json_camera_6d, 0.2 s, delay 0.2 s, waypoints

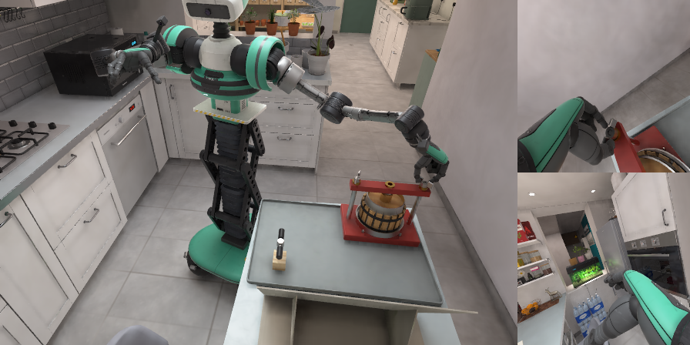R -347 -270 892, 34 85 -42, -81 3 -59, 96, tips 15 -12 123, 21 106 124, 4 106 125, -13 107 122, -28 104 102. L 526 23 982, -1 81 59, -99 -9 10, 13, tips 16 -24 123, 17 -61 123, 6 -44 71, -10 -40 63, -21 -39 57. Base. Camera 826, 0 -81 -59
{"right": {"position": [-0.347, -0.270, 0.892], "rotation": [0.480, -0.533, -0.697, -0.810, 0.035, -0.585], "gripper": 0.096, "thumb": [0.015, -0.012, 0.123], "index": [0.021, 0.106, 0.124], "middle": [0.004, 0.106, 0.125], "ring": [-0.013, 0.107, 0.122], "little": [-0.028, 0.104, 0.102]}, "left": {"position": [0.526, 0.023, 0.982], "rotation": [-0.132, 0.584, -0.801, -0.991, -0.090, 0.098], "gripper": 0.013, "thumb": [0.016, -0.024, 0.123], "index": [0.017, -0.061, 0.123], "middle": [0.006, -0.044, 0.071], "ring": [-0.010, -0.040, 0.063], "little": [-0.021, -0.039, 0.057]}, "base": [0.000, 0.000, 0.000]}

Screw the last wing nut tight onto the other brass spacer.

{"right": {"position": [-0.348, -0.271, 0.893], "rotation": [0.479, -0.534, -0.697, -0.810, 0.035, -0.585], "gripper": 0.096, "thumb": [0.015, -0.012, 0.123], "index": [0.021, 0.106, 0.124], "middle": [0.004, 0.106, 0.125], "ring": [-0.013, 0.107, 0.122], "little": [-0.028, 0.104, 0.102]}, "left": {"position": [0.525, 0.028, 0.985], "rotation": [-0.133, 0.583, -0.802, -0.991, -0.087, 0.101], "gripper": 0.023, "thumb": [0.015, -0.019, 0.124], "index": [0.015, -0.074, 0.125], "middle": [0.006, -0.044, 0.074], "ring": [-0.010, -0.040, 0.066], "little": [-0.021, -0.039, 0.059]}, "base": [0.000, 0.000, 0.000]}
